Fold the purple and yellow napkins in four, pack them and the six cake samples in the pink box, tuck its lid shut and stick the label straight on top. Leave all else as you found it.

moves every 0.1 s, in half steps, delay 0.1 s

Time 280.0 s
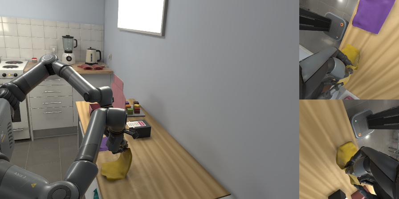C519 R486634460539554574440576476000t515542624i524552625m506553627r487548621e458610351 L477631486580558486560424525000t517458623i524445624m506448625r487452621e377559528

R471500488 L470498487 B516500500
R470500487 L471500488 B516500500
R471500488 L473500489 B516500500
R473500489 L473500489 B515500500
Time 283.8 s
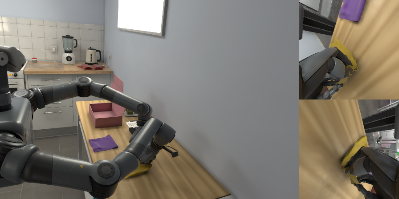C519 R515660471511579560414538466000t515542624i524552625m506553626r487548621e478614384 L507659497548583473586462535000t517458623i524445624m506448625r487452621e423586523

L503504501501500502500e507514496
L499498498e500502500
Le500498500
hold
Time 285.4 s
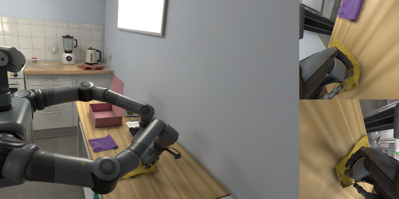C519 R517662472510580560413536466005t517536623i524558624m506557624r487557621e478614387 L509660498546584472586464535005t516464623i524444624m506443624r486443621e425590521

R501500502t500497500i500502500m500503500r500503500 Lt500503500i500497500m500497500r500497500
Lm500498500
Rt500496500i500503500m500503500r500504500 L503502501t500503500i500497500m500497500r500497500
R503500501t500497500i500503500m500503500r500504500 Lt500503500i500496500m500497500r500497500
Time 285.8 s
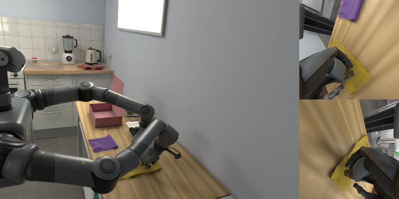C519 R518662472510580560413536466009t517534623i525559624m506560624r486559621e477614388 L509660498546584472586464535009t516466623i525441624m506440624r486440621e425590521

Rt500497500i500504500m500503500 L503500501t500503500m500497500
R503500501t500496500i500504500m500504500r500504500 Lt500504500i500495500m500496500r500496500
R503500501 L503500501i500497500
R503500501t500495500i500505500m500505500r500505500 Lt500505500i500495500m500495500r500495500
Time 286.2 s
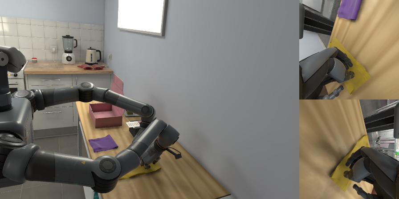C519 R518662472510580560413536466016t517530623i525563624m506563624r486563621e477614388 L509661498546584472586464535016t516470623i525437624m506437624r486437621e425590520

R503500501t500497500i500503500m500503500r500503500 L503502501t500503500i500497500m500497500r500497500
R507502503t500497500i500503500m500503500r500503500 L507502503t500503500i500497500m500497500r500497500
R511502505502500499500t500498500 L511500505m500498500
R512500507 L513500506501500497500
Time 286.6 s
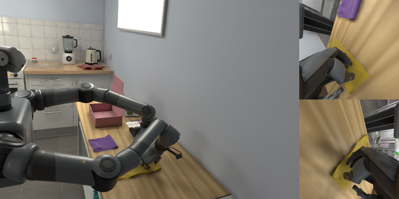C519 R519662473510580560413536466025t517526623i525568624m506567624r486568621e477614390 L510661498546584472586464535025t516474623i525432624m506433624r486432621e426591519

R513500506501500497500m500501500r500501500 L513500506t501501500i500499500r500499500
R512500504 L512500507501500497500
R512500504501500497500 L512500507502500496500
R514500507502500496500 L515500504502500496500t500501500
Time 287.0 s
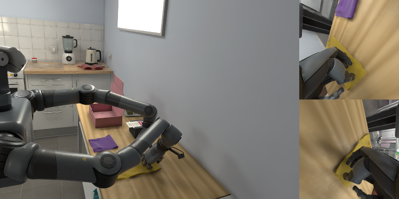C519 R522662474511579560414538466027t517525623i525568624m506569624r485569621e477613393 L513661500548584472586463535027t517475623i526431624m506431624r485431621e428593516

R517500508503500493500 L518500505501500494500
R519500507503502493500 L519500507503500493500
R517498508503500493500 L517500508503500493500
R517498508501500494500 L517500508503500493500
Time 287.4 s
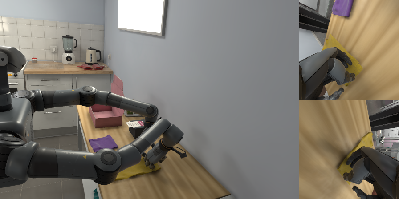C519 R526662475514578562415542467027t517525623i525568624m506569624r485569621e477612395 L517661501551582474584459534028t517475623i526431624m506431624r485431621e429594514

R516494506501500494500 L517496508503498493500
R509474503503500491500 L509474503504500492500
R500450500505500489500e510486465 L500450500503500491500e481458529
R486446493e508486458 L487444494503500493500
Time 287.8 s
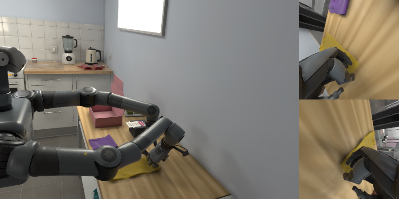C519 R529660477518576563418546467027t517525623i525568624m506569624r485569621e477610397 L521659503555580476582454533028t517475623i526431624m506431624r485431621e430593513

R473456489501500497500e507490457 L473454489
R471464488e506498462 L471462488500500500500
R471466488e503500465 L471464488
R458476484501500502500e503502455 L458476484
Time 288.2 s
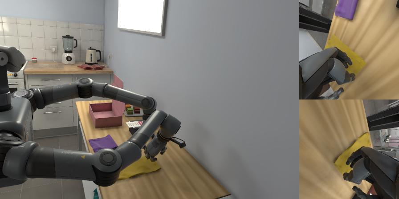C519 R525650475521574564419550468027t517525623i525568624m506569624r485569621e479608388 L516648501557578477581451533028t517475623i526431624m506431624r485431621e424584521

R445486479 L445486479
R440492475 L438490476
R441490477 L440490475
R441492477 L441492477e458474528
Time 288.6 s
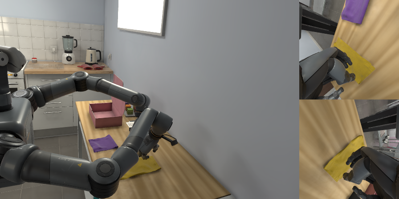C519 R514646471520574564419550468027t517525623i525568624m506569624r485569621e479610377 L505645497558578477580451533028t517475623i526431624m506431624r485431621e415578529

R445494479 L445494479e464474522
R467496486 L464496486
R489498495
R500502500
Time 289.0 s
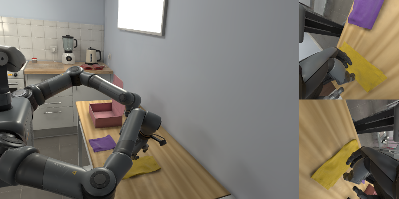C519 R503644467521574564419550468027t517525623i525568624m506569624r485569621e478611368 L494643492558578477580451533028t517475623i526431624m506431624r485431621e408573534

hold
hold
hold
R498498501 L499498498
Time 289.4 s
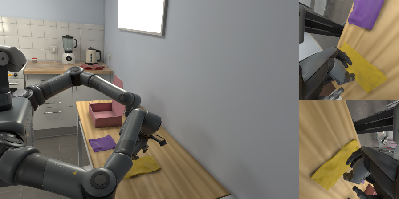C519 R503645467520574564419549468027t517525623i525568624m506569624r485569621e477611368 L495644492557579477581451533028t517475623i526431624m506431624r485431621e408573534

L499498498
R500498500
L498498501
hold
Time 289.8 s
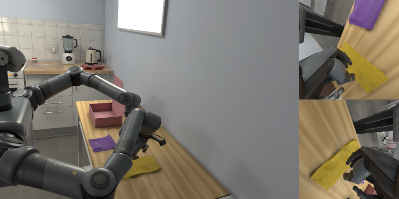C519 R503644467520574564419549468027t517525623i525568624m506569624r485569621e478611368 L494643492557579477581451533028t517475623i526431624m506431624r485431621e408573534

hold
B496500500
B484500500
B468500500
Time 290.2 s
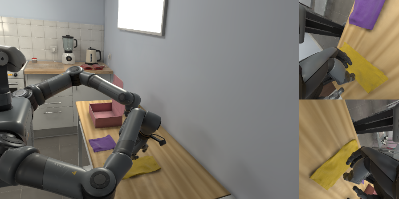C519 R503644467520574564419549468027t517525623i525568624m506569624r485569621e477611368 L494643492557579476581451533028t517475623i526431624m506431624r485431621e407573534

B455500500
B449500501
B449500501
B455500501
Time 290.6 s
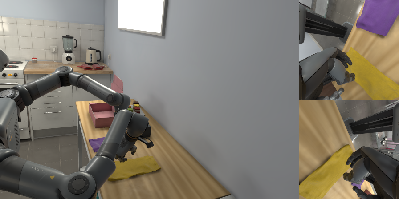C519 R486644460520574564419549468027t517525623i525568624m506569624r485569621e461611361 L478643485557579476581451533028t517475623i526431624m506431624r485431621e390573528

B467500500
B484500500
hold
hold
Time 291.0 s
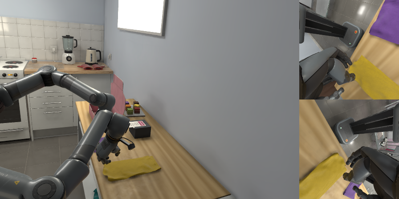C519 R472644454520574564419550468027t517525623i525568624m506569624r485569621e447611355 L463643479558578477580451533028t517475623i526431624m506431624r485431621e377573522

hold
hold
hold
hold
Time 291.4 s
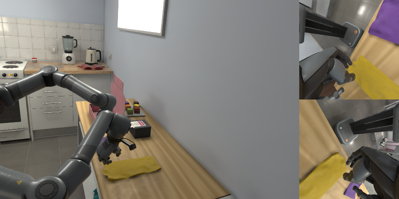C519 R473644454520574564419549468027t517525623i525568624m506569624r485569621e448611356 L464643480557579477581451533028t517475623i526431624m506431624r485431621e377573522

hold
R484510506498506501500t500498500i500502500m500502500r500501500 L510506508495496503500
R467518512496512501500t500496500i500504500m500503500r500503500 L517508515491492504500
R461524514494512502500t500492500i501508500m500507500r499507500 L519510518489490505500
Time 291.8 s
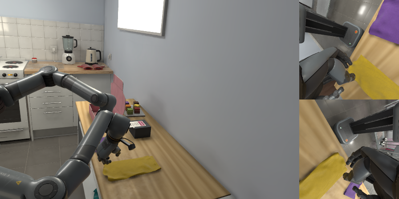C519 R472645455521574563418549469028t517525623i525569624m506569624r485569621e448611355 L465644480557579476581452535028t517475623i526431624m506431624r485431621e378574522

R461524514494512502500t500497500i500503500m500503500r500503500 L519512518489490505500
R461522514496514501500t500493500i501506500m500507500r499507500 L519512518489490505500
R463522513496514501500t500498500i500502500m500502500r500502500 L519510518489490505500
R462524511494512502500t500492500i501508500m500507500r499508500 L520510516489490505500
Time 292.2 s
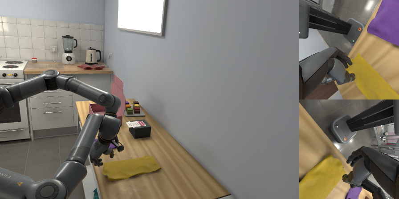C519 R463650458526577558415547476039t517519623i526574624m506575624r485575621e447614356 L469646484556579474579459545028t517475623i526431624m506431624r485431621e380579521

R461522514494512502500t500498500i500502500m500502500r500502500 L519512518489490505500
R462522516496512501500t500493500i501507500m500507500r499507500 L519512518489490505500
R466524513496512501500t500498500i500501500m500502500r500501500 L518512517489492505500e516532494
R476530507497508502500t500493500i501507500m500507500r499506500 L511520509
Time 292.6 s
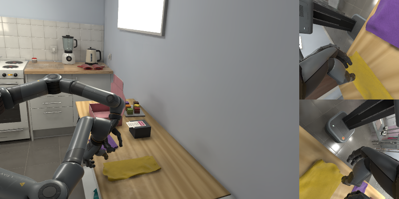C519 R455655461531580552413546482050t517514623i527580624m506580624r484581621e447616358 L473648488554579471577466554028t517475623i526431624m506431624r485431621e384584520

R488536501t500498500i500501500m500501500r500501500 L504528502498498501500
R494538499t500493500i501506500m500506500r499507500 L502530499
R496538498t500498500i500501500m500501500r500502500 L501530497
R496538498t500493500i501507500m500507500r499507500 L500532500
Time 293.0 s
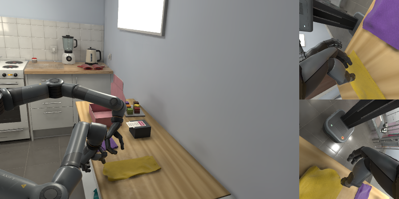C519 R452663461532581549412545484060t517508623i527585624m506585624r484585621e446619358 L475654489554579470577469556028t517475623i526431624m506431624r485431621e385589519

R496538498t500492500i501508500m500508500r499508500 L500530500
R497522499 L500518500
hold
Rr500501500
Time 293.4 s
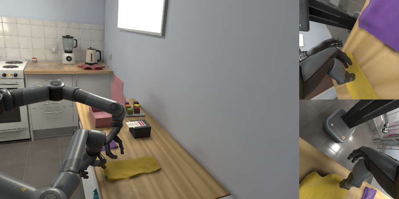C519 R451670461532581549412544484077t517500624i528593624m506593624r483594621e445622358 L475660489554579470577469556028t517475623i526431624m506431624r485431621e386592519

hold
R500502500 L500500500
R499508498 L500506500
R497512499 L500512500
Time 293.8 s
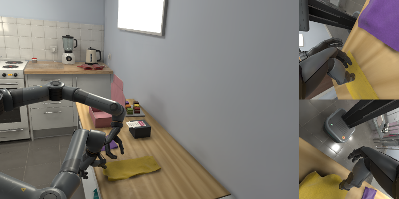C519 R451670461532581549412545484080t516498623i528594624m506595624r483595621e445622358 L475660489554579470577469556028t517475623i526431624m506431624r485431621e386592519

R497514499 L500516500
R497514499 L499516498
R497512499 L499512498
R499508498 L500508500e505498497
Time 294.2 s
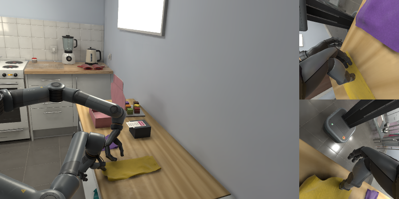C519 R450673461532581549412544484080t516498623i528594624m506595624r483595621e445624358 L475663489554579470577469556028t517475623i526431624m506431624r485431621e386594519

R499506498 L500508500
R500506500 L500506500
hold
R500504500500500500500
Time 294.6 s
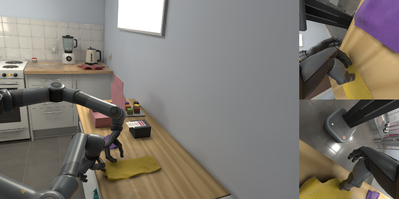C519 R450674461532581550412545484081t516497623i528594624m506595624r483595621e444624357 L475665489554579470577469556028t517475623i525432624m506431624r485431621e387594519

Rt501502500 Li500499501
hold
Rt502503501
hold
R501502504
R500502507t502504501 Li500498500
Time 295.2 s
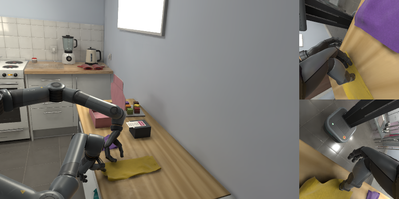C519 R450674461533580550412545484081t516497623i528594624m506595624r483595621e444624357 L475665489554579470577469556028t517475623i525432625m506431624r485431621e387594519

R499502510t502504501
R499502510
R499504510 Li500497500
R499504510 Li500497501
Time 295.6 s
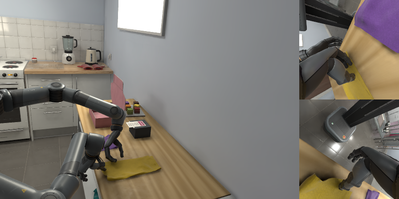C519 R450674462533580550412545485081t517497624i528594624m506595624r483595621e444625359 L475665489554579470577469556028t517475623i525432624m506431624r485431621e387594519

R498504508t502505500
R497504509
R498504511
R499504510t501506501
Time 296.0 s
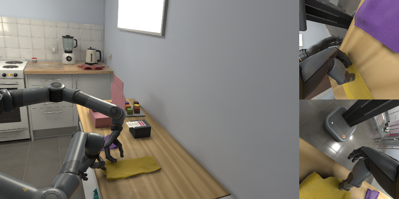C519 R450674464533580550412545485081t518497623i528594624m506595624r483595621e445625360 L475664489554579470577469556028t517475623i525432625m506431624r485431621e387594519

R499504510
R499504510
R499504510t500505501 Li500496500
R498504508t500505501
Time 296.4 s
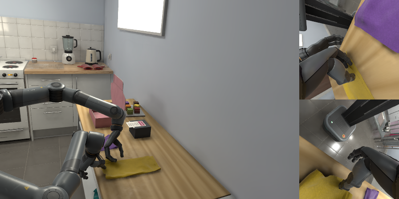C519 R449674466533580550412546485080t518498623i528594624m506595624r483595621e445625362 L475664489554579470577469556028t517475623i525432625m506431624r485431621e387594519

R497504507
hold
hold
Rt501506501
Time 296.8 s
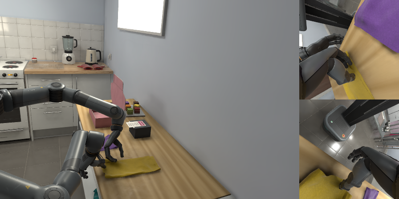C519 R449674467533580550412546485080t517498623i528594624m506595624r483595621e445625363 L475665489554579470577469556028t517475623i526431624m506431624r485431621e387594519

R500504500 Li500497501
R501504494
R502504489
R503504486 Li500496501
R503504483t503505501 L500504500
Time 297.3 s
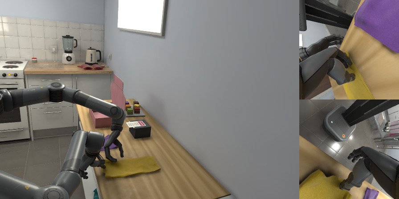C519 R449674466533580550412546485079t515499624i528594624m506595624r483595621e445625362 L475664489554579470577469556028t517475623i525431625m506431624r485431621e387594519

R503504483
R503504483t504504501
R504504485e502492484
R504502485t504503501i500501500m500501500r500501500
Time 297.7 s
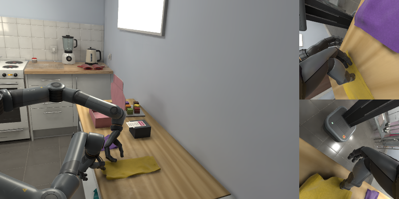C519 R450674463533580550412545484079t515499624i528594624m506595624r483595621e444625359 L475664489554579470577469556028t517475623i525431625m506431624r485431621e387594519

R503492491t504502500
R501482497t504500500i500503500m500503500r500502500
R506484501t502497500i500504500m500504500r500503500
R512494504t499496500i500502500m500502500r500501500
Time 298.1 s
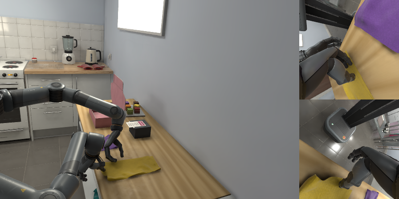C519 R450672461532580550412545484078t519501624i528596624m506596624r483596621e445623357 L475664489554579470577469556028t517475623i525431625m506431624r485431621e387594519

R516500506t497492499i500504500m500505500r500505500
R516502506t498496499i500501500m500502500r500502500 Li500495501
R515502504t499494499i500504500m500505500r500505500
R516502506t499498500i500501500m500502500r500502500
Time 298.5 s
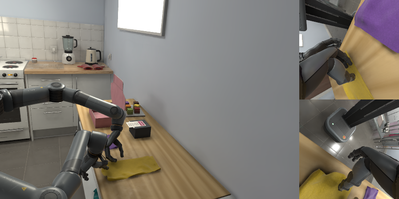C519 R453672462532581550412545484090t517494624i528600624m506601625r483600621e445622359 L475664489554579470577469556028t517475623i525431625m506431624r485431621e387594519

R514502507t500496499i500504500m500504500r500504500
R514504507r500503500
R509508503
R503512501
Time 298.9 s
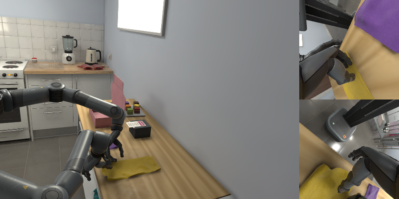C519 R456672463532581550412545484096t517490623i529604624m506604625r482604621e445622360 L475664489554579470577469556028t517475623i525431625m506431624r485431621e387594519

R500514500t500499500
R500514500
hold
hold
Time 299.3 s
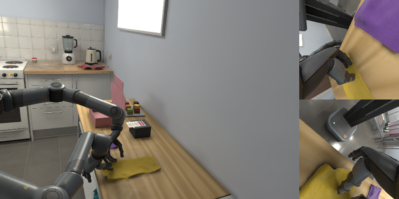C519 R457675463532581550412545484096t517488622i529604624m506605625r482605621e445623361 L475664489554579470577469556028t517475623i526431625m506431624r485431621e387594519

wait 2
Rt500501500
R501502502
hold
R501502502
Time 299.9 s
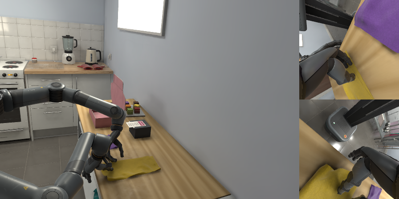C519 R457675463532581550412545484096t517489622i529604624m506605625r482605621e445624361 L475664489554579470577469556028t517475623i526431625m506431624r485431621e387594519

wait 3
Rt500502501
Li501494500
hold
hold
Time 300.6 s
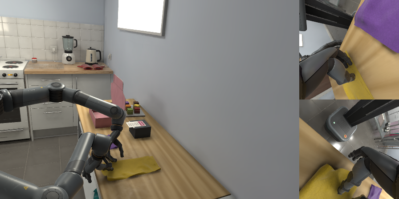C519 R457675463532580550412545485096t517488622i529604624m506605625r482605621e445624361 L475664489554579470577469556028t517475623i526431624m506431624r485431621e387594519

R500504500 Li500495501
R499506498 L497504499
R492506496t501502500 L491504497
R484504494 L482504495
R480504492t502504501 L478504493
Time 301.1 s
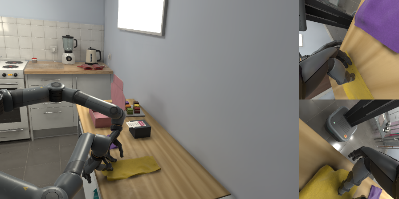C519 R456676463533580550412545485096t516487622i529604624m506605625r482605621e445624360 L474665489554579470577469556028t517475623i526431624m506431624r485431621e386594519

R478504493 L477502491i500495502
R480502492t502504501 L477502491
R479502490t502505501 L477504491
R479502490 L479504490
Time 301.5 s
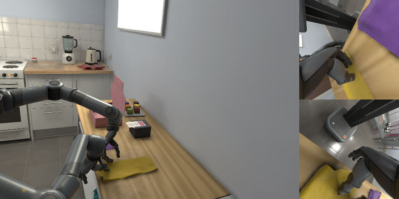C519 R452676461533580550412545485096t516487621i529604624m506605625r482605621e444624358 L470664487554579470576469556028t517475623i526431625m506431624r485431621e382592523

R477504491t502505501 L479504490e485492510
R478506493 L479504490e487490509
R480506492 L477504491e487488509
R479506490 L477504491i501494500
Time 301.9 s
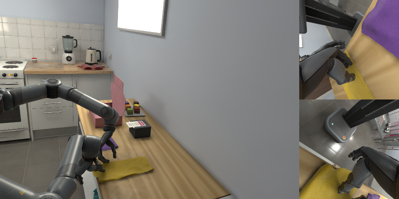C519 R447676460533580550412546485096t516490622i529604624m506605625r482605621e444625356 L465665485554579470576469556028t517475623i525432625m506431624r485431621e379591525

R480504492t503504501 L480504492i501493500
R487504494 L487504494
hold
hold
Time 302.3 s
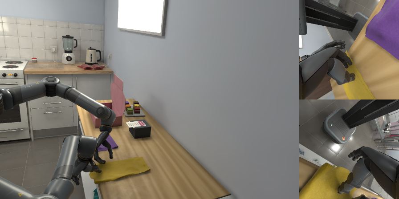C519 R443675458533580550412546485096t517490622i529604624m506605625r482605621e443625354 L462665484554579470576469556028t517475623i526431624m506431624r485431621e377589527

hold
hold
hold
hold
Li500495501
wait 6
Li500496501
Li500496502
Rt502505501i500499500m500499500r500499500
R502496499
R502488499t502506501i500499500r500498500
R502484499m500499500
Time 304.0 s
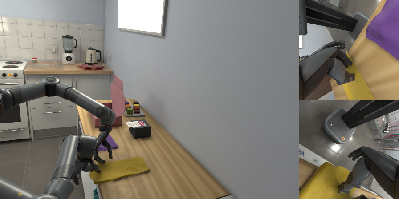C519 R443675458533580550412545484095t518492622i529603624m506604625r482604621e443625354 L461664484554579470577469556028t517475623i525431626m506431624r485431621e376589527

R500484500499500498500t500502502i500497501m500497500r500497500
R497490502498500487500t498499501 Li500495500
R494498502498502475500t498501501i500496501m500495500r500496500
R492500503499502469500i500497500
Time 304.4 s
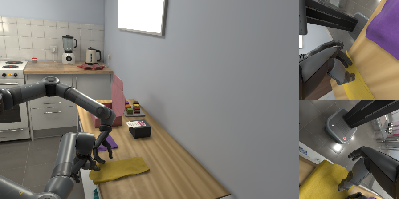C519 R443672458538579549415551484091t518494624i529601625m506601624r483601621e444623354 L461665484554579470577469556028t517475623i525431625m506431624r485431621e376589527

R492500503499502469500t499503500
R492502503498502472500r500497500
R494502502498502472500t500510501i500495501m500497500r500495500
R494502502499500469500t500503500i500496500m500496500
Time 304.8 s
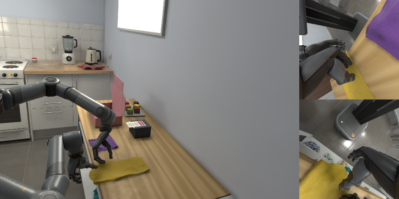C519 R442672459555569547429568485085t517497624i528598625m506598624r483598621e445623356 L461665484554579470577469556028t517475623i526431625m506431624r485431621e377589527

R491502501499500469500t500505501i500496501m500497501r500495500
R492504503497502471500t501514500i499492500m500495500
R492504503497502471500t500500499i500498499m500495500r500496500
R494502502499502469500r500497500 Li500495500
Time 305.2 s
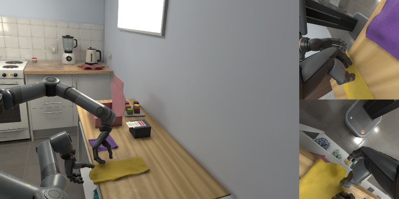C519 R441672459570555546446582484068t517508625i528590626m506593625r483592621e445624360 L461665484554579470577469556028t517475623i526431625m506431624r485431621e377589527

R494502502499500469500t500497499i500498499m500495500r500495500
R494504502498500472500t500503500i500497500m500499500
R494504502499502474500t501515500i499491501m500496500
R497502502499502484500t500499500i500498500m500499500
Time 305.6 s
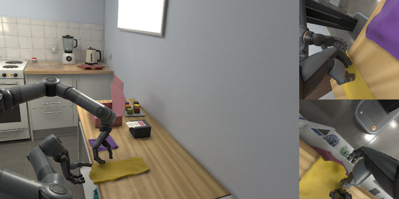C519 R440672459581539545465592483066t517506624i527588625m506589625r484587621e445625366 L462665484554579470577469556028t517475623i526431624m506431624r485431621e377589527

R498500501t500506500i500494500m500496500
Rt499494500i500502500m500499500
Ri500502500 Li500496501
R503500501t500497499i500502500m500499500r500498500
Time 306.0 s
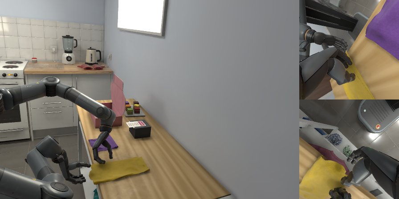C519 R440672459583535544469594483059t517510624i527584625m506586625r484587621e445625368 L462665484554579470577469556028t517475623i526431624m506431624r485431621e377589527

R508500502
R517498503i500498500m500498500r500497500
R519498504t500502500
R519498504t500508500i500495500m500497500r500497500
